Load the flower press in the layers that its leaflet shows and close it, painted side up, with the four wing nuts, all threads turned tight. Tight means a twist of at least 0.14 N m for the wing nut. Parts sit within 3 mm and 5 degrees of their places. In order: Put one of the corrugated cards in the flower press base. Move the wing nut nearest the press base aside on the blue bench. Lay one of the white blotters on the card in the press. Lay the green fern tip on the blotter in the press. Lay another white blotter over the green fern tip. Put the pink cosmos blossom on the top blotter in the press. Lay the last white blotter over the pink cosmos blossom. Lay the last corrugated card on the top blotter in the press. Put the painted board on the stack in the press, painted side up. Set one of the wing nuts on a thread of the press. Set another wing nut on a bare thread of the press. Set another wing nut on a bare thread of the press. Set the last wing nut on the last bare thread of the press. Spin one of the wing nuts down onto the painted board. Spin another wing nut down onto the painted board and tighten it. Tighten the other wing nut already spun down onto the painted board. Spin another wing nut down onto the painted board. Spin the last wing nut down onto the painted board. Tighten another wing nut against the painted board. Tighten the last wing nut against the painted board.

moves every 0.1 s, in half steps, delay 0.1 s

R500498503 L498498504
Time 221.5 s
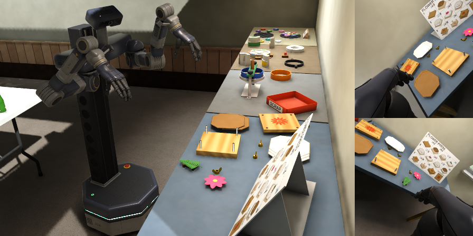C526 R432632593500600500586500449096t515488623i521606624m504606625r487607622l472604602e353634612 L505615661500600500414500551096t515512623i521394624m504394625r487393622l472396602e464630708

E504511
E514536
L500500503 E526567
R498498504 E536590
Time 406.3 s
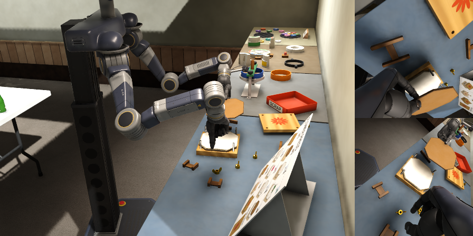C526 R525662534496598480523520595010t515529624i516564626m506543574r490540566l478539560e454632522 L548659627482508402499400493000t515462624i517447625m507456565r490459558l478458552e483654682

L467518413496508500500
L476526443t502492497r499499500
L487528475498502500500
R498498502 L496518494
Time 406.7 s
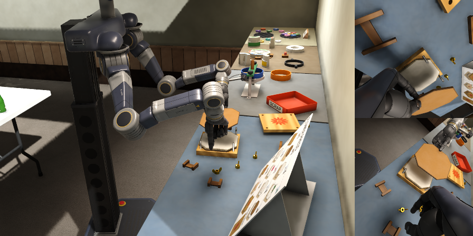C526 R524662532495598480523521595010t515529624i516564626m506543574r490540566l478539560e453631521 L542664611477506403499400494000t515462624i517447625m507456565r490458558l478458552e480655676

L498506502
hold
hold
L496496498508498500500
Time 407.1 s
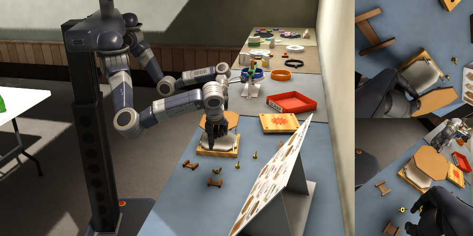C526 R524661532495598480523521595010t515529624i516564626m506543574r490540566l478539560e453631521 L542665611477505403499400495000t515462624i517447625m507456565r489458558l478458552e479656676

L494496496516496497500
L492494492524494497500
L492494490528494497500
L492496488530494497500
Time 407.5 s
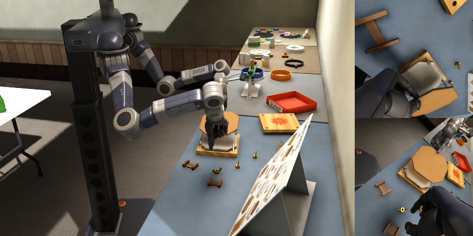C526 R524661532495598480523521595010t515529624i516564626m506543574r490540566l478539560e453631521 L541665609481519404498402481000t515462624i517447625m507456565r489458558l478458552e479656675

L492498488530496499500
L494500488528498499500
L494504488528500499500
L494504490526500499500
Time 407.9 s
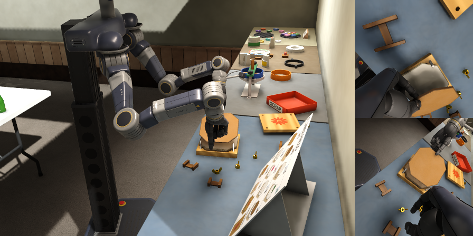C526 R524661532495598480523521595010t515529624i516564626m506543574r490540566l478539560e453631521 L540666606483540410497408460000t515462624i517447625m507456565r489458558l478458552e482653672

L492504492524502499500
L494504494518502499500
L496502496510500500500
L496500500504500498500
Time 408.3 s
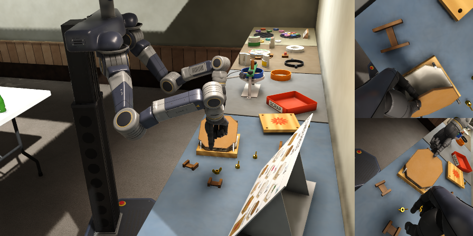C526 R524661532495598480523521595010t515529624i516564626m506543574r490540566l478539560e453631521 L539668605483554417497416446000t515462624i517447625m507456565r489458558l478458552e485649669

hold
L498498502500500500500
hold
hold
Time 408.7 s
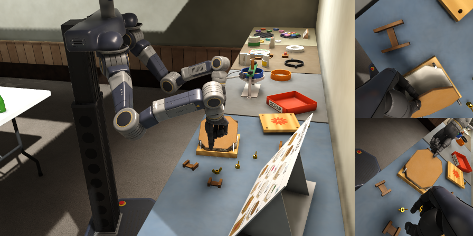C526 R524661532495598480523521595010t515529624i516564626m506543574r490540566l478539560e453631521 L539668605483555418496417445000t515462624i517447625m507456565r489458558l478458552e485649668

Lt502494499i500504499
L498496500t501498500i500501500
L498494500t500501500i500499500
L498494500t500502500i500498500
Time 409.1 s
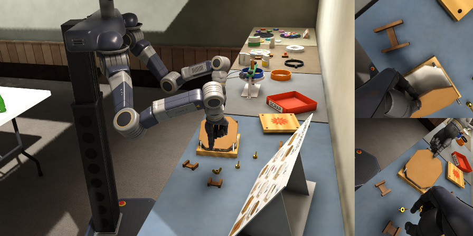C526 R524661532495598480523521595010t515529624i516564626m506543574r490540566l478539560e453631521 L539668604483555418496417445000t515462625i516446626m507456565r489458558l478458552e486649668

L500494502t500503499i500497499
L500494506t500504500i500496500
L500494510t500507500i499491500m500501503r500502503l500501502
L502496510t500505500m500502504r501503504l501502505
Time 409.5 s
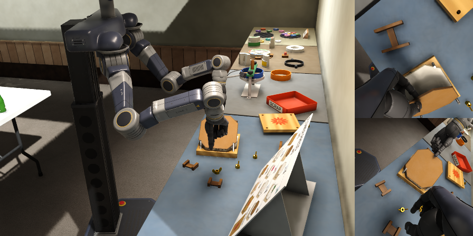C526 R524661532495598480523521595010t515529624i516564626m506543574r490540566l478539560e453631521 L540667605483555418496417445001t515466624i516443625m507456565r489458558l478458552e486648668

L502506512m500502505r500501507l500501504
L503520514502500500500t500501500m500502504r500500505l500500503
L501534518512500498500m500500502l500500502
L501542518522500495500m500500502r500500502
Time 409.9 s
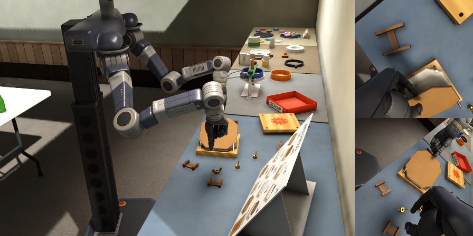C526 R524661532495598480523521595010t515529624i516564626m506543574r490540566l478539560e453631521 L541670607483556419496418444008t515470624i516436626m507458570r490460564l478460557e486649669

L501546514526500493500m500500502
L500546510526500493500m500500502l500500501
L498540506528500493500
L498528502526500493500m500499501
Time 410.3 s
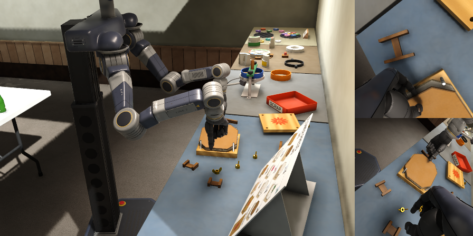C526 R524661532495598480523521595010t515529624i516564626m506543574r490540566l478539560e453631521 L541680610486571431493430429008t515470624i516436626m507458572r490460566l478460558e485649669

L500514504516500495500l501501501
L500504510m499499501
L501498516m499499501
L501492520
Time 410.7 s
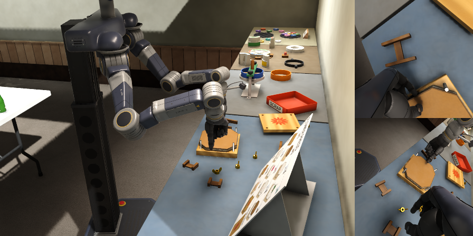C526 R524661532495598480523521595010t515529624i516564626m506543574r490540566l478539560e453631521 L542684611488578439491438422009t515470624i516436626m506457573r490460566l479461559e486648667

L503478526
L503462530498500498500e511496518
L503448528494500498500
L503446526490500496500
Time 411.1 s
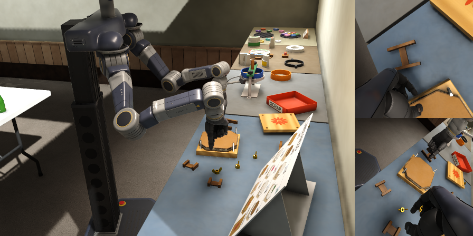C526 R524661532495598480523521595010t515529624i516564626m506543574r490540566l478539560e453631521 L543678616489578438490437423009t515470624i516436626m506457574r490460566l479461559e487648670

L501454518492500496500
L498470512494500498500
L498484506
hold
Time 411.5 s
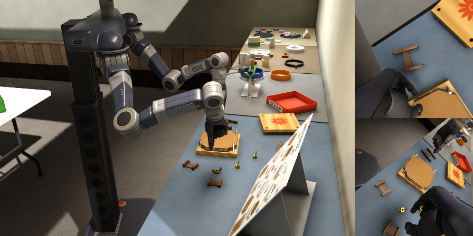C526 R524661532495598480523521595010t515529624i516564626m506543574r490540566l478539560e453631521 L544669619490574434489433427009t515470624i516436626m506457574r490460566l479461559e488648672

hold
R503492528
R510486556
R515482579
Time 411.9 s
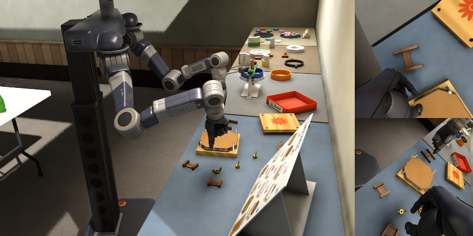C526 R525661536495598480523521595010t515529624i516564626m506543574r490540566l478539560e453631521 L543669619490574434489433427009t515470624i516436626m506457574r490460566l479461559e488648673

R518480593e535500513
R520478599e541496514
R520478599e547494518
R520478599
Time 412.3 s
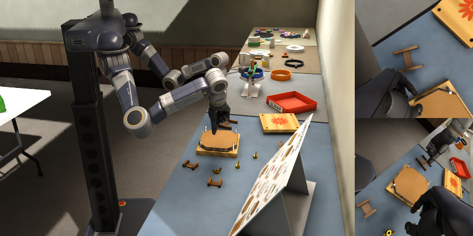C526 R529657555495598479523521595010t515529624i516564626m506543574r490540566l478539560e460632524 L543669620490574434489433427009t515470624i516436626m506457574r490460566l479461559e488648673

R520478599
R520478599 L498498502
R518480597
R518480595e555480532
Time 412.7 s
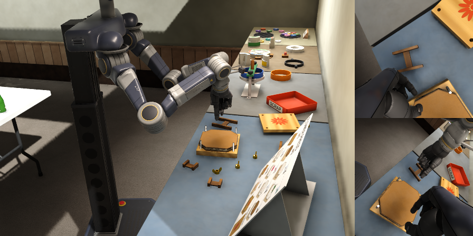C526 R534652577495598479523521595010t515529624i516564626m506543574r490540566l478539560e471630530 L544669620490574434489433427009t515470624i516436626m506457574r490460566l479461559e488648673

R518480587
R513484568
R508490544
R501494522
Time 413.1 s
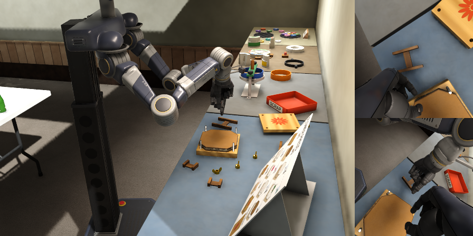C526 R538649593495598479523521595010t515529624i516564626m506543574r490540566l478539560e482627536 L544669620490574434489433427009t515470624i516436626m506457574r490460566l479461559e488648672

hold
hold
R498500500
hold
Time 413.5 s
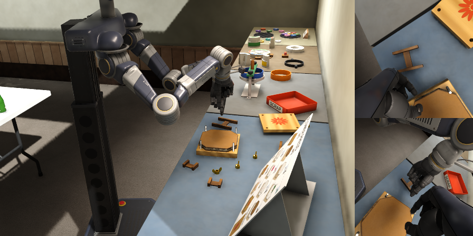C526 R538648595496598480523521595010t515529624i516564626m506543574r490540566l478539560e483626538 L543669620490574434489433427009t515470624i516436626m506457574r490460566l479461559e488648673

hold
hold
R498500502
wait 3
B502498500
B508494500
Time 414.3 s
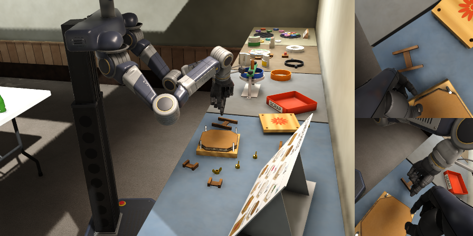C526 R538649595496598480523521595010t515529624i516564626m506543574r490540566l478539560e483626538 L543669620490574434489433427009t515470624i516436626m506457574r490460566l479461559e488648673

B518488501
B527481501
B535475501
B542471501
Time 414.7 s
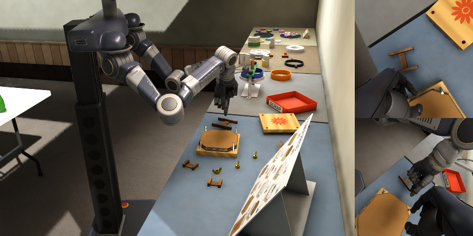C526 R544648591496598479523521595010t515529624i516564626m506543574r490540566l478539560e490626533 L549669616490574433489432427009t515470624i516436626m506457574r490460566l479461559e495648668

B547468501
B549466501
B550465501
B550465501
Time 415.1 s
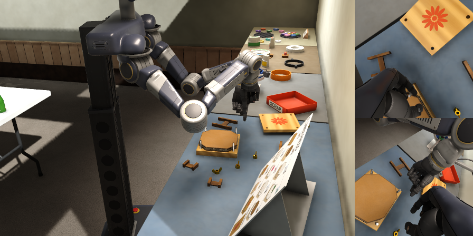C526 R565649576496598480523521595010t515529624i516564626m506543574r490540566l478539560e510626519 L570669601490574433490433427009t515470624i516436626m506457574r490460566l479461559e514648653

B549466501
B545469501
B539473501
B532478501
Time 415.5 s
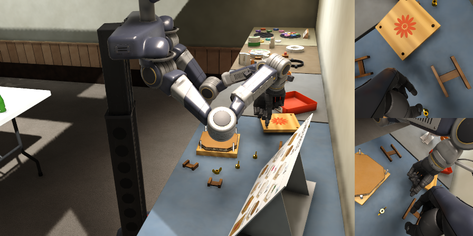C526 R586649560496598480522521595010t515529624i516564626m506543574r490540566l478539560e531626503 L591669585490574434490433427009t515470624i516436626m506457574r490460566l479461559e534648638

B524483501
B515490501
hold
hold
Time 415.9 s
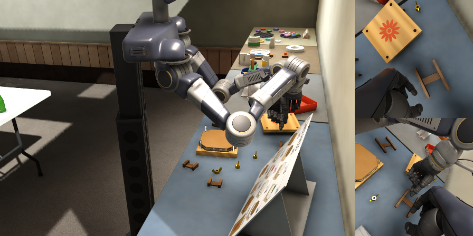C526 R597649553496598480522521595010t515529624i516564626m506543574r490540566l478539560e542626495 L601669578490574434490433427009t515470624i516436626m506457574r490460566l479461559e545648631

hold
hold
hold
hold
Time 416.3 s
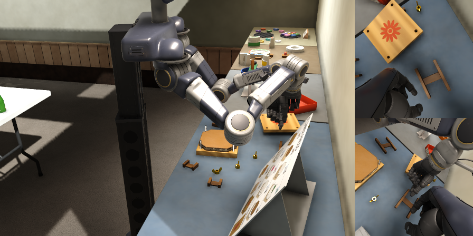C526 R596648554496598479522521595010t515529624i516564626m506543574r490540566l478539560e542626496 L600669579491574433490433427009t515470624i516436626m506457574r490460566l479461559e545648631

hold
hold
hold
hold
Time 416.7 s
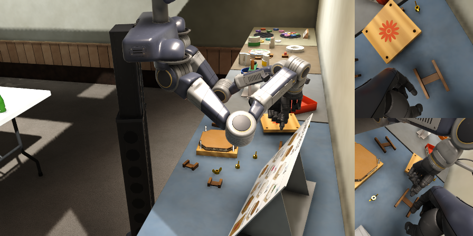C526 R596649553496598480522521595010t515529624i516564626m506543574r490540566l478539560e542626495 L601669578491574433490433427009t515470624i516436626m506457574r490460566l479461559e545648630

hold
Lt500505501i499494501m500500504r500500501
Lt500517503i500481502m499498520r500502512l500501504
Lt500531501i501471501m498478542r498488541l501499526
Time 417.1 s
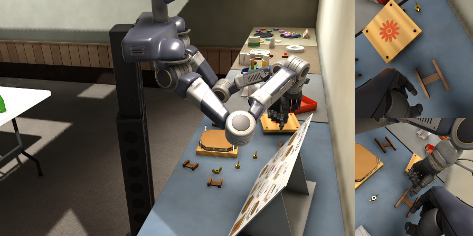C526 R596649553496598480522521595010t515529624i516564626m506543574r490540566l478539560e542626495 L601669578491574433490433427010t515471624i515435626m506457574r490460566l479461560e545648630

Lt500535498i504467498m498445546r497459554l497476546
Lt500527496m499446531r497435542l492442540
Li505487497m500461510r499450518l491440519
Lm500481500r501473501l496461500
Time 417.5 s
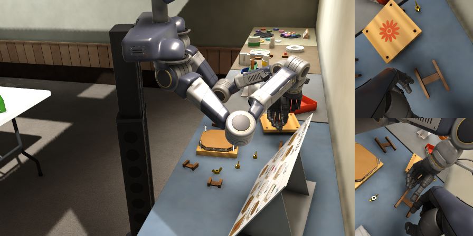C526 R596649553496598480522521595010t515529624i516564626m506543574r490540566l478539560e542626495 L601669578491574433490433427085t515507625i518399626m504413625r487426622l475441606e545648630

Lr501487498l500484495
hold
Ri499501500 Lm500498500l501495497
Rt499493502i500509502m500501506r500499503l501500500 Lr500499499
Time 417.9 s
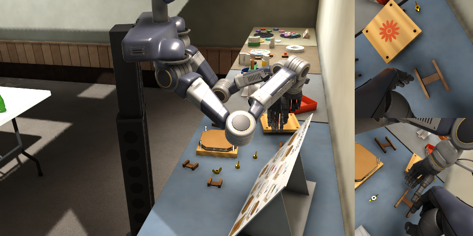C526 R596649553496598480522521595010t515529624i516564626m506543574r490540566l478539560e542626495 L601669578491574433490433427096t515512623i521396625m504395625r488394622l472399604e545648630

Rt499479503i500522502m498509530r500498518l502497509 Li500498499
Rt500466500i502532500m497536547r498519546l500506534
Rt501466497i505532496m498560542r495551553l495534547
Ri506521496m499555522r498562536l490563534
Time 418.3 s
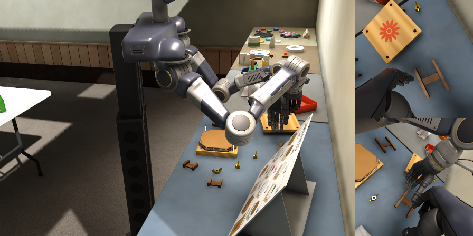C526 R596649553496598480522521595042t514511627i515585628m505551603r490539586l480536572e542626495 L601669578491574433490433427096t515512623i521397625m504394625r488394621l473398603e545648630

Rm501528504r500550511l492555512
Rm500511500l498531496
Rr500510498l501511495
Rr500504499
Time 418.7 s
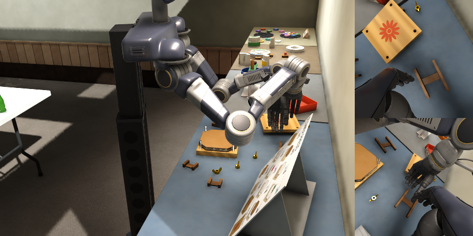C526 R596649553496598480522521595096t515488623i521604625m504603625r488603622l471597606e542626495 L601669578491574433490433427096t515512623i521398625m504394625r488393621l473398603e545648630

Rm500501500
Rl500502499
Rt500506501i500497501m500498500r500497500 Lt500498501i499500500m500502500r500503500l500503502
R500502510498512500500t499515501i500489501m500489500r500488500l500495503 L500500514t500489502i500508500m500511500r500511500l500509505
R505506522494528502500t499515501i500488501m500488500r500488500l500493504 L505500528i500509500m500512500r500512500l500510505
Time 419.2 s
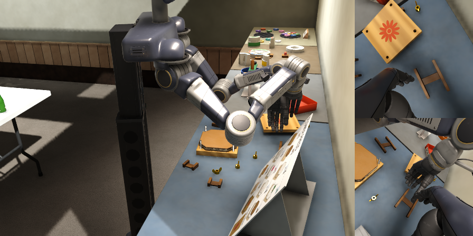C526 R596649553496598480522521595096t516489623i521604625m504606625r488606621l472603603e542626495 L601669578491574433490433427096t515512623i521398626m504394625r488394621l473398604e545648630

R509512532492542504500t500513500i500490499m500489499r500488500 L505500538500498498500t500486501i500509499m500512500r500512500l500510504
R513514538492552506500t500505500i500492499m500488500r500488500l501491504 L507500540t500491500i500509499m500512500r500512500
R513516540492556506500i500497500m500494500r500495500l501491503 L507502546498498498500i500504500m500510500r500505500l500505501
R513516540492558506500t500508500i500498500m500498500r500495500 L509504552t500497498i500505500m500505500r500505500
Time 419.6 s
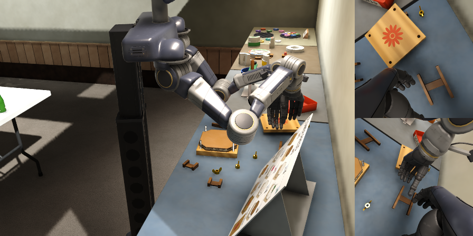C526 R598651559486596477548526584070t515506624i521590625m504592625r488590622l472595607e545627499 L603669585492574433490433427072t515497626i521410625m504409625r488409621l473410609e544649634

R513516540492558508500t500503500i500498500m500498500l500497501e527492531 L510504556500496500500t500502500r500503500
R513516538494558508500i500499500m500499500r500497500l500499500e527490535 L510502556t500496500i500506500m500502500
R513516538494558508500t500505500i500496500m500496500e525494539 L510502556500498498500t500496500i500502500m500502500
R513516538496558510500t500499500i500499500m501500500e525494541 L512504556500498498500m500501500
